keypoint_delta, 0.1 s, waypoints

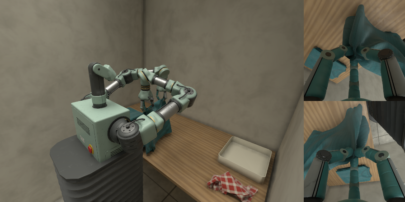R -33 401 879, 2 100 8, -100 1 5, 3, tips 0 -11 144, 7 4 143, -8 4 143. L 91 401 1074, 2 100 8, 46 6 -89, 5, tips 0 12 144, 7 -4 144, -8 -6 144. Base. Camera 1531, 1 36 93, 100 -2 0

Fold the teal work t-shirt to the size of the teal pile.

R472459516516496527492500514t500520487i476486480m525486480 L427459538515500512489496527t500478487i473514477m526516479 B500500500
